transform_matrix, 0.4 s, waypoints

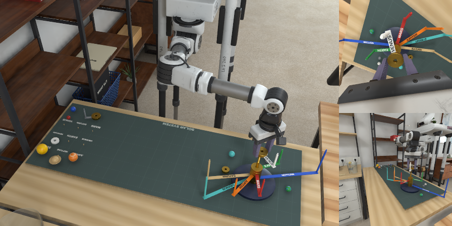R 670 379 189, 0 0 -100, 67 -74 0, 41. Base. Camera 1542 305 1086, -72 -21 -66, -29 96 0
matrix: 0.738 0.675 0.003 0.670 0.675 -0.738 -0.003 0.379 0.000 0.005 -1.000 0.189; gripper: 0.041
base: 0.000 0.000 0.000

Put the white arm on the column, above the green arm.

matrix: 0.737 0.675 -0.007 0.669 0.675 -0.737 0.003 0.377 -0.003 -0.007 -1.000 0.184; gripper: 0.032
